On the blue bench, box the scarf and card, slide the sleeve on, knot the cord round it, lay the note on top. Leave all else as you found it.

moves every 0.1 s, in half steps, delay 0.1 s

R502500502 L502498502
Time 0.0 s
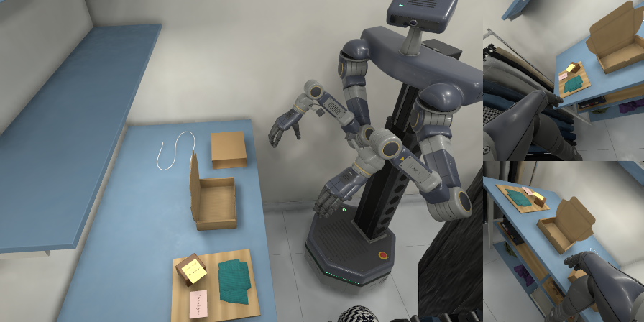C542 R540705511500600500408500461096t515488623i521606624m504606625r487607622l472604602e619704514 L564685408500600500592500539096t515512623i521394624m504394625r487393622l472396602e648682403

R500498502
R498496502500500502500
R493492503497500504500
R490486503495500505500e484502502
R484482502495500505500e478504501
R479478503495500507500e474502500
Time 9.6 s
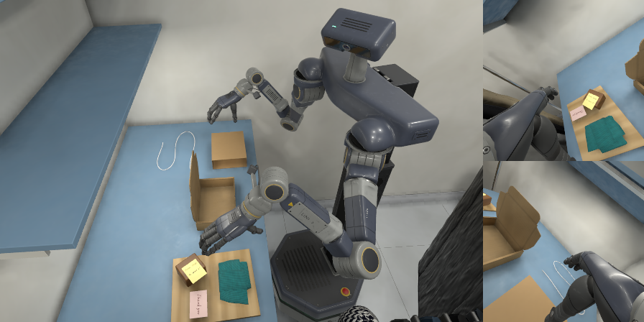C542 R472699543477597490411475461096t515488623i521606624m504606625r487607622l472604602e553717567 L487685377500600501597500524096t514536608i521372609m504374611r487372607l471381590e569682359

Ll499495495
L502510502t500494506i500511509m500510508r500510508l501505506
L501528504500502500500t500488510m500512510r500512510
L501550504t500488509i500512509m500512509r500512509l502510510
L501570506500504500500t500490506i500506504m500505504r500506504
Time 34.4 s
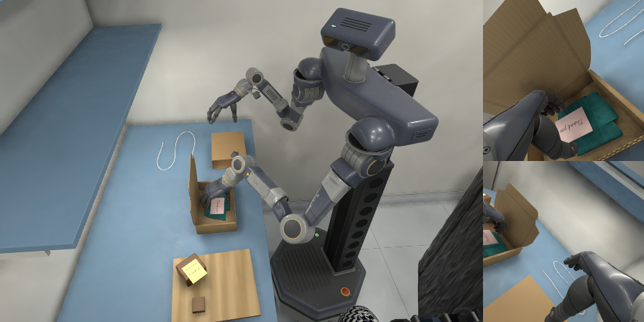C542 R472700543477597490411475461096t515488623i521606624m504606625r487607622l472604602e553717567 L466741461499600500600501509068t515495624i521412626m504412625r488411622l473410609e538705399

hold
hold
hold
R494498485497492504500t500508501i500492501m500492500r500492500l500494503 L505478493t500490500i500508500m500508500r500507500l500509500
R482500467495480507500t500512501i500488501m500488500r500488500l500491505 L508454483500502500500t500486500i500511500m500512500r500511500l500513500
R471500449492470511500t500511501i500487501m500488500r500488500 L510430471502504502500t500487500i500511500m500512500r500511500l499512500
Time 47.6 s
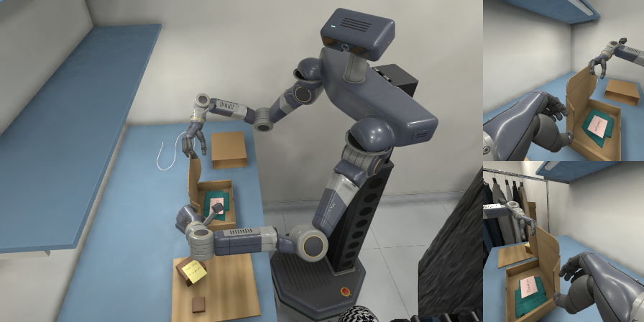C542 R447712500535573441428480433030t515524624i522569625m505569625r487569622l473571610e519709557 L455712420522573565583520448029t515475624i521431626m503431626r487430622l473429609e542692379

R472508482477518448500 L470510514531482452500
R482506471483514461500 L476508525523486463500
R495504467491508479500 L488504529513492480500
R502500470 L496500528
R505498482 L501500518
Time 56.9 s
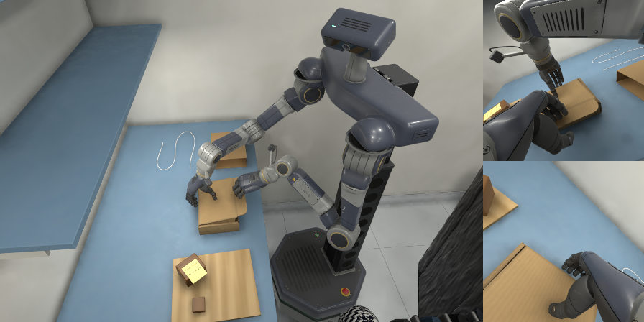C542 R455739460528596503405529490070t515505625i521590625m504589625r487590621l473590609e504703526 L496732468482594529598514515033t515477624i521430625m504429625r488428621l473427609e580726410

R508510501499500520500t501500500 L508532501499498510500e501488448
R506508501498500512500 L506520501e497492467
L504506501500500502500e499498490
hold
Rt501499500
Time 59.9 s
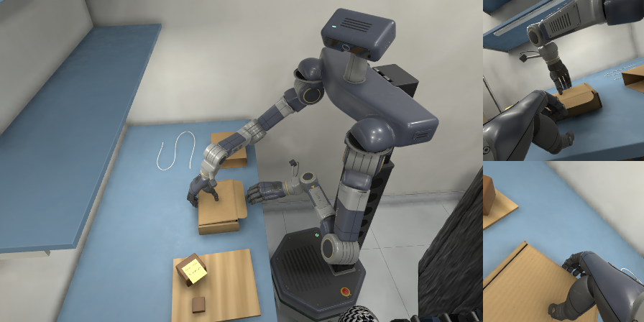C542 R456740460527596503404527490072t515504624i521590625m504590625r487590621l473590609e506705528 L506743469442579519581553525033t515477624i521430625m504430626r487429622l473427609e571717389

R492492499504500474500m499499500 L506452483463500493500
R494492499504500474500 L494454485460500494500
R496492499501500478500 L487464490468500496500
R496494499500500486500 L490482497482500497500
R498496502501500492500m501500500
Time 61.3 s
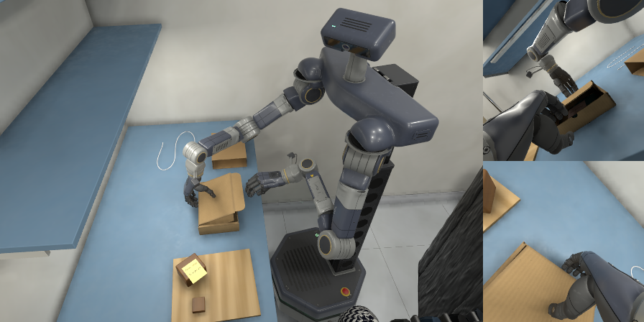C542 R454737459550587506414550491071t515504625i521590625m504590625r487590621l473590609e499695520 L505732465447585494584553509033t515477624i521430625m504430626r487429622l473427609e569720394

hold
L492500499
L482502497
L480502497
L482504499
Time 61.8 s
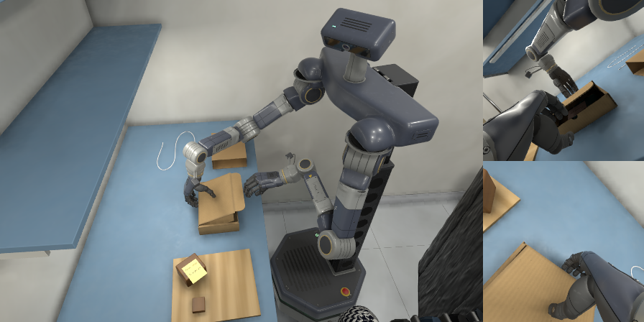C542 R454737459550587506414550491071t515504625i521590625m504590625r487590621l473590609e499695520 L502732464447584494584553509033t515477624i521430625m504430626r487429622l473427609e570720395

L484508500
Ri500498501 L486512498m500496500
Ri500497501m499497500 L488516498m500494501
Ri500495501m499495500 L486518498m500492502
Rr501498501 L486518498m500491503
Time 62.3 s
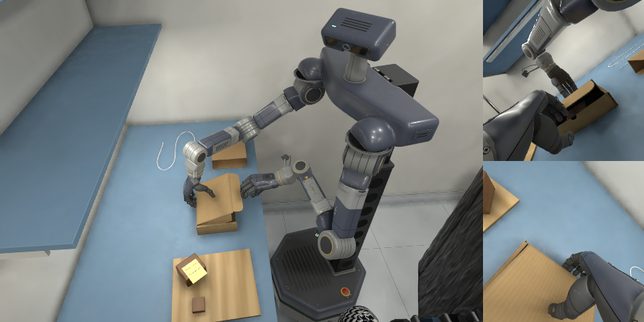C542 R453737459549587505413549491074t515504625i521593625m504593625r487591621l473590609e499695520 L498734464447584494584554509029t515477624i521431625m504435623r487429622l473427609e570720395

Ri500493501m500493500 L486518496i500498500m500490503r501499500
Rm500492500 L484516496m500488503
Ri500492500r500497500 L482514495i500497501m500487504
Rt500502500i500496500m500496500r500499500 L482508497m500486504r500499500
R512502500t500508500i500496500m500497500 L482500497m500485504
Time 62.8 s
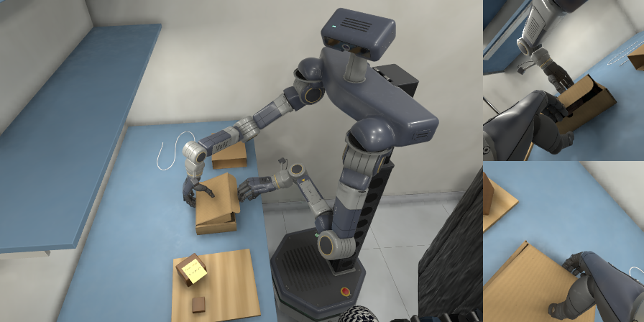C542 R453737459548587505413549491074t515504624i521593625m504593625r488591622l473590609e499695520 L495739464447584494584554509030t515477624i521431625m504435623r488429622l473427609e570720395

Rm500498500r500499500 L482498497
Ri500496501r500499500 L480498495m499487503
Rr500499500 L480498495i500496501
L482498495i500497500m499488502
L486498496i500500499m500488502
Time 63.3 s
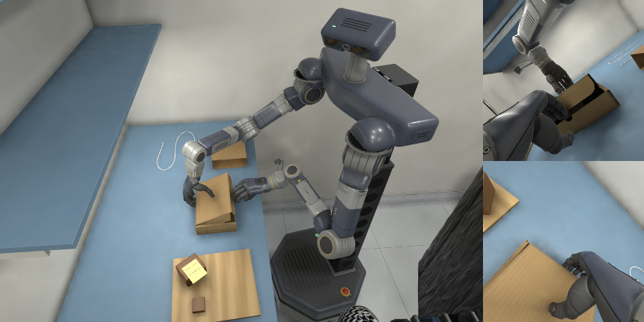C542 R453736459549587505414550491074t515506624i521595625m504595625r487593622l473590609e499695520 L491739464447585494584553509033t515477624i521428626m504430626r488429622l473427609e570720396

Rr500499500 Li500502499
hold
hold
R502508502499500506500 L488498496500502500500m500488501
R493510503498502512500 L480500495
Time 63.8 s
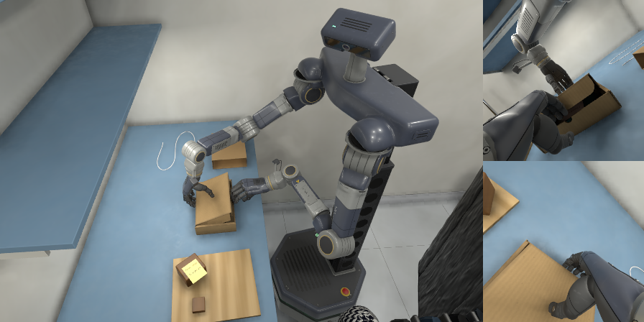C542 R453736459550587505414550491074t516506624i521595625m503595625r487593621l473590609e498695520 L490739463447585494584553509033t515477624i521429625m504430626r488429622l473427609e570720396

R500512502500502516500 L486502496498502500500
R508514501499500518500 L498504498
R514514502499500518500 L502502498
R514514502499500518500 L500502498m500487501
R514514500498498514500 L500502498m500487502
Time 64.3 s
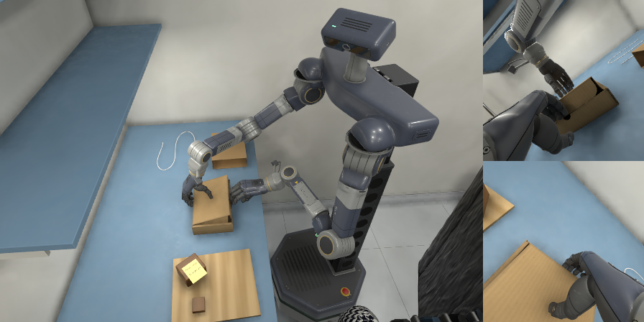C542 R451737460538593503408538492073t516506624i521594625m503594625r487593621l473590609e501698523 L488740463447585495584553508033t515477624i521429625m504430625r488429622l473427609e569720396

R514518502501498510500t500507500i500495500m501496500r501499500l500499501 L502500498
R514522502501500508500 L506498499
R512524502501500506500i500495500r500499500 L510494499
Rt500508501i500495501m500496500r500499500l500498500 L508496499m500495500
R514524502l500498500 L504498499m500499500
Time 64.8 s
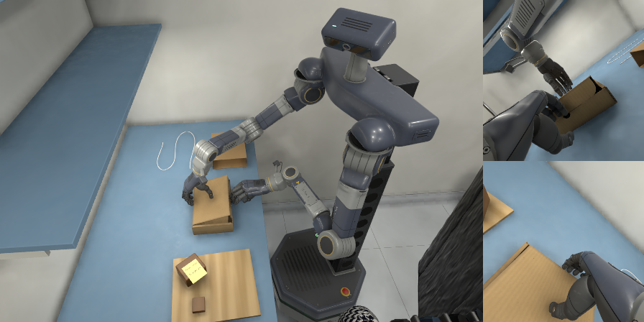C542 R451736459531595502405531491071t515506624i521591625m504592625r488592621l472589609e502700525 L490741463447585495584553508037t515477624i521429625m504421627r488429622l473427609e569720395

Rt500506501i500497500m500497500 Lm500503499
Rt500505501m500498500 Lm500508499
R512522502t500505500i500498500 Lm500508499
R508514503503500496500t500505500 L500498500500502500500m500507499
R502506502504500488500t500504500 L500498498500504500500
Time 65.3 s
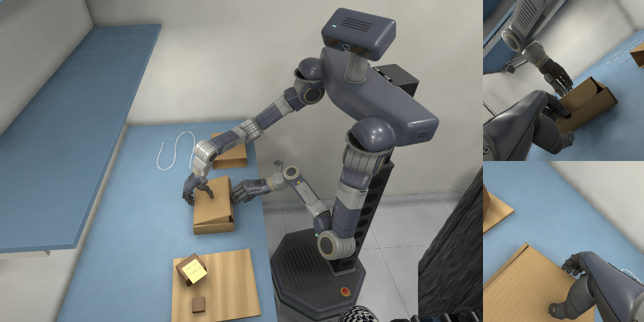C542 R452736459531595502405531491070t515505624i521589625m504590625r488591621l472587609e502700525 L491740463447585495584553508035t515477624i521429625m504426626r488429622l473427609e569720395

R494502501502502484500i500499500 L500498498
R486498502502502484500m500499500 L500498500
R486502502502502484500t500496500r500499500l501502500 L498496500
R490504501500500488500 L496496499
R498502500499500494500t500496500l500502500 Li500498501
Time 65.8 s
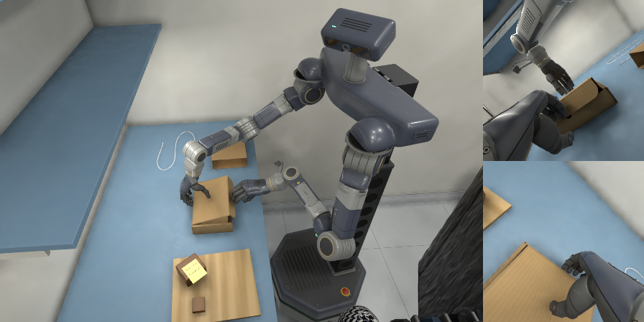C542 R449737460545589504411545493067t515508624i521589626m504590625r488591621l472588609e499695520 L490740463447585496584553506032t515477624i521431625m504430625r488429622l473427609e569719394

Rl499503499 L500500502
Li500497501
Rl500502499 L502500500
R502500502500500498500 L502498500i500496500
R498504502501500490500i501499500m500499500 L500494500
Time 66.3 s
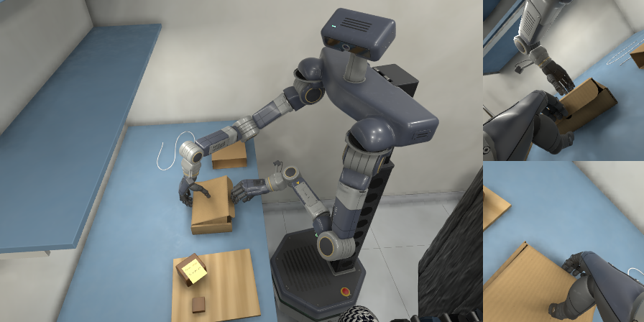C542 R449737460547588503412547493071t515504624i521590625m504590625r488590621l473589609e498694519 L490739463447585496584553506032t515477624i521431625m504430625r488429622l473427609e569719394

R494506501502502484500 L496492501500502500500
Ri500499500m500499500 L492490501i500496501
Ri500499500 L490490499
L490496499
L486500498
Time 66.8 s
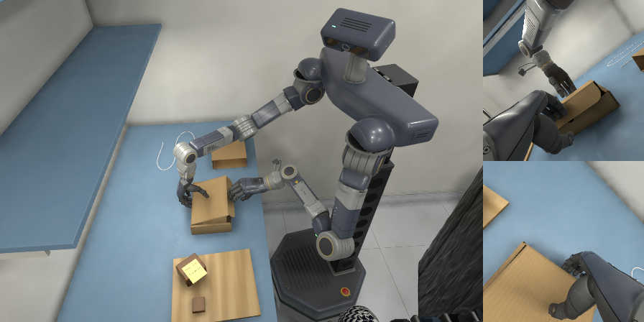C542 R448738460554584504416554494071t515504624i521590625m504590625r488590621l473588609e497691516 L488737463447585496585553506032t515477624i521431625m504430625r488429622l473427609e569719394

R504502503500500498500i500498500m500498500 L482502497
L482504497i501494501
Ri499496500m500496500 L482506497i501493501m500497501
L482508497i501491501
Ri500493501m500493501 Lm500494502
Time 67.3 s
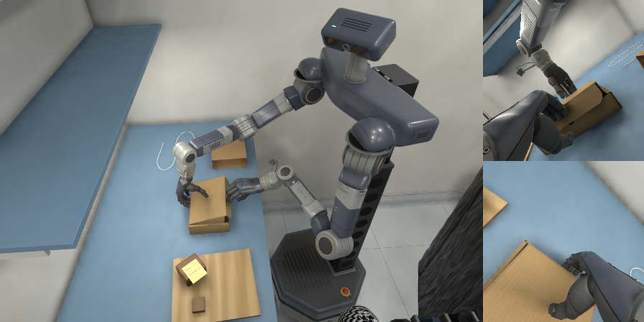C542 R447737460553585504415553494074t515504624i521593625m504594625r488592621l473588609e496690516 L484738463447585496584553506029t515477624i521433625m504434624r488429622l473427609e568720395

R512504500i500492501r500497500 Li500490502m500492503
Ri500491501m500491500r500496501 Li500489502m500491503
Ri500490501m500490500 Li500488502m500490503
Ri500489501m500489500r500495501 Lm500489503
Ri500489501m500488500r500495500 Lm500488503
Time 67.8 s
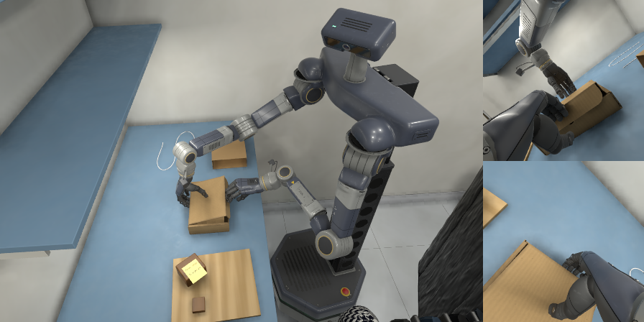C542 R446737460552585504415553494075t515504624i521593625m504594625r487592622l473588609e496690516 L484738463446584496584554506029t515477624i521432625m504434624r488429622l473427609e568720396

Ri500488501m500488500r500495500 Li500488501
Ri500488501m500487500r500495500 L495504495m500487502
R514502500501500492500i500487500 L505502497i501488501m500486502
R514502500m501487499r500495500 L519498497m500487502
R512502498499500494500i500488500m501488499 L529498498i501490501m500488502
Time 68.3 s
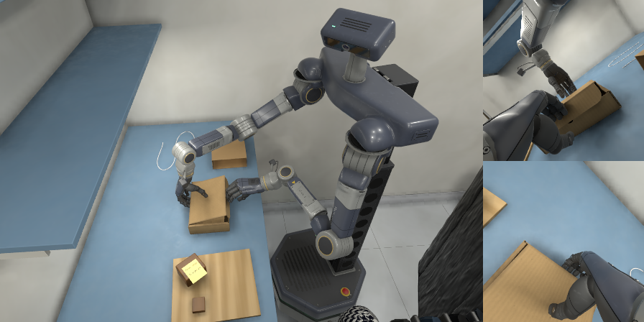C542 R446738460554584504416554494071t515504624i521590625m504590626r487589622l473588609e496690515 L486738463446584496584554506034t515477624i521427625m504429625r488429622l473427609e568720395

Rr500499500 L535500499i500493501
Rr500502500 L536504501i500496501m500496501
R506498501500500498500i499497500m500497499r500503500 L532508503i500499500m500500501
Ri499500500m500499500r500503500 L522510501i500503500m500506500
Ri499502500m500502500 L514510502i500505499m500508498
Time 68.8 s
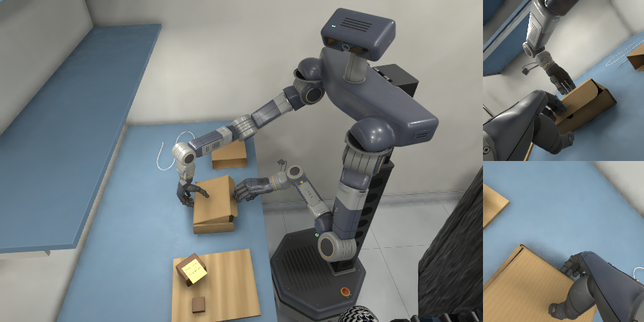C542 R448738460556583504417556494062t515504624i521581625m504581624r487589622l473588609e496690515 L494738463447584496584554506042t515477624i521421626m504421627r488429622l473427609e570719392

Ri500503501m500504501 Li500507500m500508498
Ri500504500m500505500 Li500507499
Ri501505500m500506500 Li500506499
Ri501505499
Li500501500
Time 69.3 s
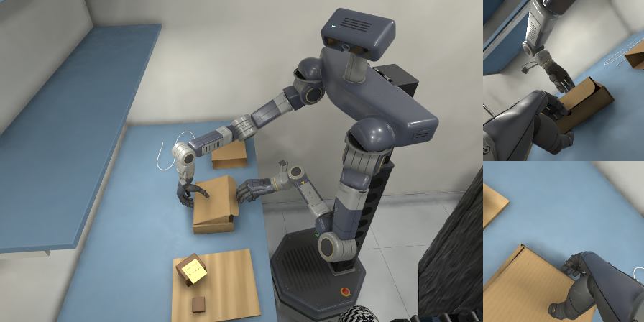C542 R448738460556583504417556494068t515504624i521587626m504587625r487590622l473588609e496690515 L495739463447585496584553506033t515477624i521430625m504430625r488429622l473427609e570718392

Ri500502500 L504504501499500506500i500499500
L508512501499500518500
L510518499498500528500
L508520501497500532500
L502520502497500532500
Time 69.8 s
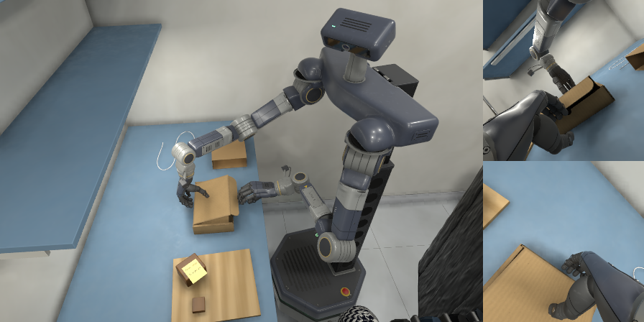C542 R448738460556583504417556494070t515504624i521590625m504589625r487590622l473589609e496690515 L496742463435575495575566505033t515477624i521429625m504430625r488429622l473427609e568717390

L498516502498500528500
L494512501499500522500
L490506501
L484498498m500499500
L482494497
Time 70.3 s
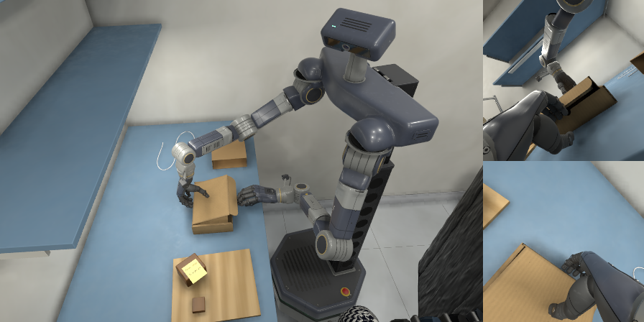C542 R448738460556583504417556494070t515504624i521590625m504589625r487590622l473589609e496690515 L493745463421561494561579504033t515477624i521429625m504430625r488429622l473427609e567718392

L484492500
Ri500499500m500500501 L484492500
L484492500
L484492500
L482492497m500497501
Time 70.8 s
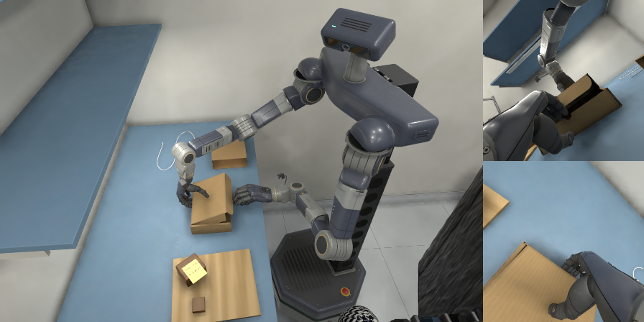C542 R448738460556583504417556494071t515504624i521590625m504590625r487590622l473589609e496690515 L488743463421562494561579504032t515477624i521429625m504431625r488429622l473427609e566718392

Ri500498500 L480496499
Rm499498500 L478498499m500494502
L480498499m500493502
Ri500498500 L482500497m500492502
L486502498m500492502
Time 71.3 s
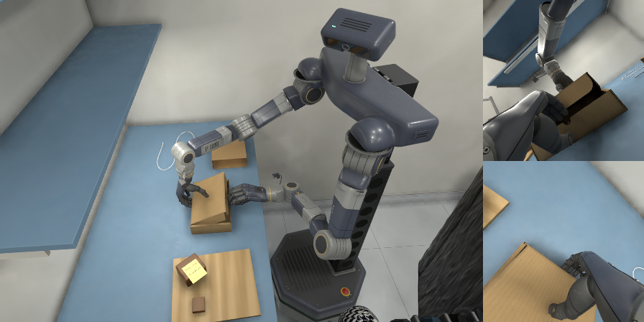C542 R447737460556583504417556494071t515504624i521590625m503590626r487590622l473589609e496689515 L483742463421562494561579505031t515477624i521430625m504433624r488429622l473427609e566718393

Rm500498499 L490500499m500491502
Lm500491502
Lm500491502
Rm501498500 Lm500491502
Ri500497500 Lm500491502
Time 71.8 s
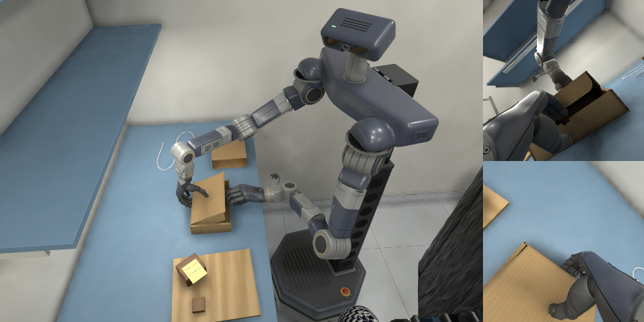C542 R447737460556583504418556494071t515504624i521590625m503590625r487590622l473589609e496689515 L482743463421562494561579505032t515477624i521430625m504431625r488429622l473427609e566718394

Rm501498500 Lm500491502
R508504501501500506500 L498498498499500496500
R510506501500500512500 L500496498500500488500
R512508502500500514500m500498500 L502494498501500482500m500492501
R514510502500498516500t500501500m499500500 L502494500501500482500
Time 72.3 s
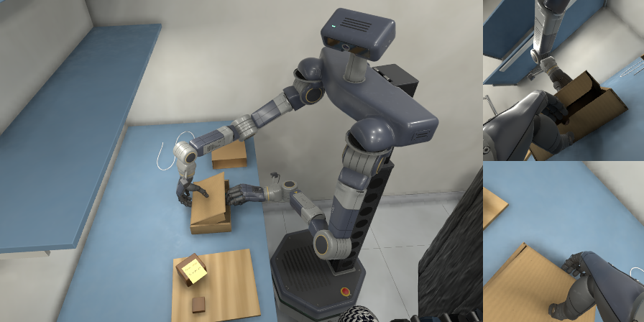C542 R447737460552585503415552494070t515504624i521588625m504588625r487590622l473589609e497691516 L482743462425566494566575505033t515477624i521430625m504430626r488429622l473427609e566718393

R514512502499498518500 L502494500502500484500
R516514502499500518500i500500501m500501500 L504494499502500488500
R514516502498500516500 L502494498499500494500
R514516502498500514500 L500494498m499489501
R514518502500500512500t500500501i500501500 L500494498m499488502
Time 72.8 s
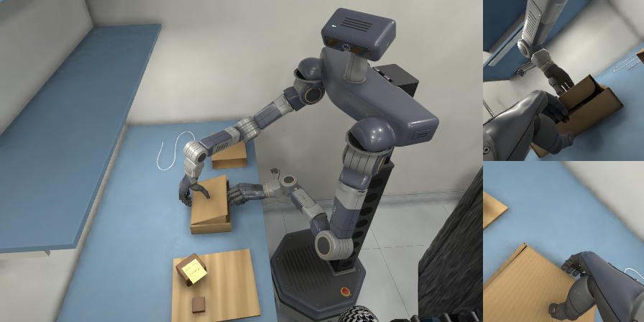C542 R448737460540592502408540494069t515505624i521588626m504589625r487590622l473589609e499696521 L484743463433574495574567505031t515477624i521430625m504432625r488429622l473427609e567718393

R514518502500498512500 L500496498500500500500
Ri500501499 Lm500486502
R512520502 L498494498m500485502
R512520502501500504500
Rt500498500 Lm500484502
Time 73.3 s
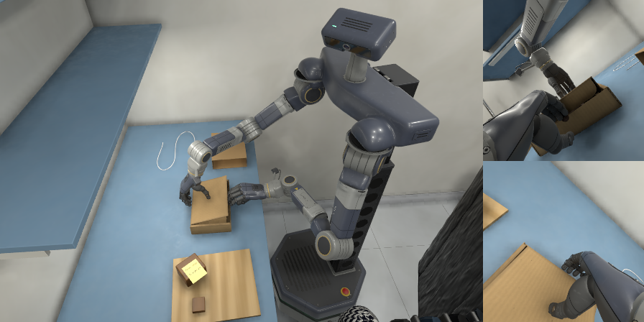C542 R448737460535594501407535493069t515505625i521589625m504589625r487590622l473589609e501698523 L485743463433574495574567505031t515477624i521430625m504432625r488429622l473427609e567718393

hold
R512520502 L498492498m500483502
R512520502501500506500 L502492498
L504492499m500483502
R514520502501498506500 L506492499500500498500m499484502
L505492497499500496500
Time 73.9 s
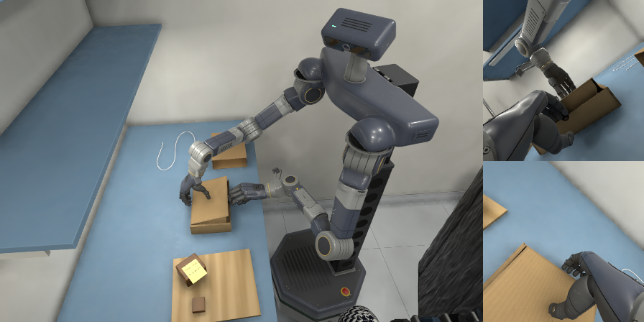C542 R448738460533594501406533494070t515505624i521589625m504589625r487590622l473589609e501699523 L486743463433574495574567506032t515477624i521430625m504431625r488429622l473427609e567718393

R510516501t500497500 L505494497499500496500
R508514501501500504500t500496500 L506494499501500496500m500488502
L508496499501500494500m500492502
L508496499m500495501
R508508501 Lm500498501
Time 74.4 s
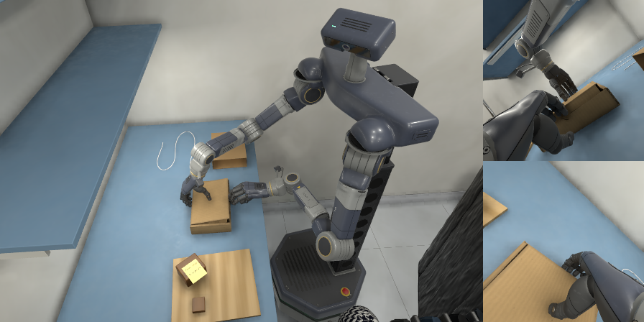C542 R449739460531595502405531493071t515504625i521590625m504590625r487590622l473589609e502700524 L488742463437577496577564506037t515477624i521430625m504421627r488429622l473427609e568718392

Lm500501500
Lm500503500
Lm500504499
R504504501499500504500m500500501 L508500501498500498500m500506499
R506504501499500506500 L516498502499500496500m500506498
